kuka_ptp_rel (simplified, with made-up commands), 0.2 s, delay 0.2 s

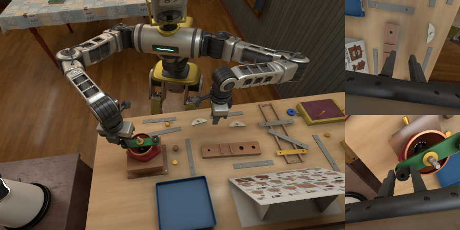R joints 103 18 -96 73 -78 92 -129, 515 -71 204, 0 0 -100, -6 100 0, 33. L joints 104 65 -86 123 -76 101 -17, 349 251 222, 0 0 -100, -97 -23 0, 29. Torso joints 383. Base. Camera 776 206 827, -55 -16 -82, -22 97 -4

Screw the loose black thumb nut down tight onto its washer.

R: PTP_REL {A1 -0.16, A2 -0.03, A3 0.21, A4 -0.02, A5 -0.14, A6 0.18, A7 -3.58}
